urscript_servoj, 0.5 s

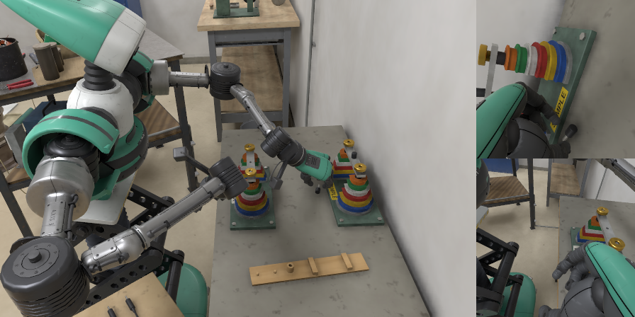R joints 89 82 -78 128 132 -72 -26, 302 -161 952, -48 14 -87, 26 97 1, 25, tips 15 19 124, 15 74 126, 7 44 74, -10 40 66, -21 39 59. L joints 94 13 -95 83 38 -82 49, 612 8 853, 15 48 -87, -95 31 1, 13, tips 15 -27 125, 15 -67 125, 6 -43 75, -10 -40 67, -21 -39 60. Torso joints 198. Base. Camera 423 -850 1531, -3 83 -56, 100 1 -5
servoj([1.5473, 1.4312, -1.3548, 2.2335, 2.3036, -1.2491, -0.4474]) # right
rq_move(189) # right
set_thumb([0.015, 0.019, 0.124]) # right
set_index([0.015, 0.074, 0.126]) # right
set_middle([0.007, 0.044, 0.074]) # right
set_ring([-0.010, 0.040, 0.066]) # right
set_little([-0.021, 0.039, 0.059]) # right
servoj([1.6386, 0.2242, -1.6632, 1.4433, 0.6662, -1.4310, 0.8494]) # left
rq_move(220) # left
set_thumb([0.015, -0.027, 0.125]) # left
set_index([0.015, -0.067, 0.125]) # left
set_middle([0.006, -0.043, 0.075]) # left
set_ring([-0.010, -0.040, 0.067]) # left
set_little([-0.021, -0.039, 0.060]) # left
set_torso([0.198])
set_base([0.000, 0.000, 0.0000])

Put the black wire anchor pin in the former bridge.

set_ring([-0.010, 0.040, 0.067]) # right
servoj([1.6276, 0.2129, -1.6669, 1.4226, 0.6563, -1.4188, 0.8502]) # left
rq_move(239) # left
set_thumb([0.016, -0.034, 0.123]) # left
set_index([0.016, -0.060, 0.124]) # left
set_middle([0.006, -0.044, 0.074]) # left
set_ring([-0.010, -0.040, 0.066]) # left
set_little([-0.021, -0.039, 0.059]) # left
set_base([0.000, 0.000, -0.0001])
